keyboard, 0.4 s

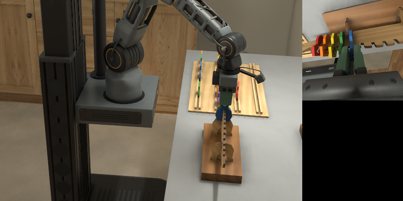R 255 720 1413, -1 100 0, -12 0 -99, 10. Base. Camera 888, 1 46 89, 100 -2 0

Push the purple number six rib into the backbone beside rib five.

> d1 r19 w5 e1 z11
